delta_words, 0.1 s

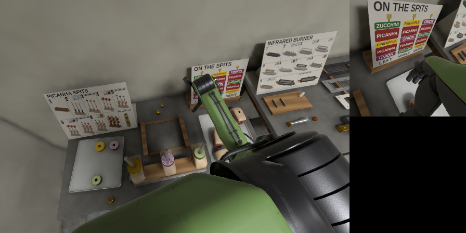R 129 640 427, -21 97 -13, 71 25 66, 81, tips 15 -2 124, 21 92 125, 4 97 125, -12 97 121. Base. Camera 894, 0 87 50, 100 0 0

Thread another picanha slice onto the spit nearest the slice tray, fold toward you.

R right 37 down 46 near 21 tipnear 9 cw 11 tipright 4 close 9t500505500i500498500m500495500r500495500 B500500500
